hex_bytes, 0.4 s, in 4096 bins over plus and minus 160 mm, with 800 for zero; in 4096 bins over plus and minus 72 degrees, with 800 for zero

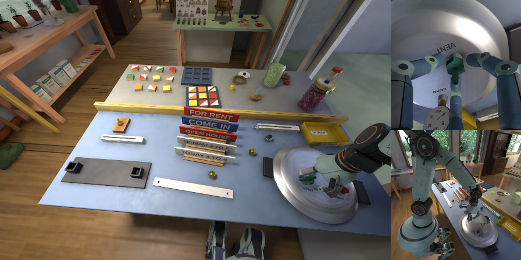R 416 520 157, 0 100 0, -36 0 93, 36, tips 0 -27 147, 23 13 146, -22 13 146. Base. Head 15 54. Camera 604, 0 81 59, 100 0 0

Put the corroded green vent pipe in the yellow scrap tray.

7FC7FF80A8007F8D56BDF800800800800800800800800800800800800800800
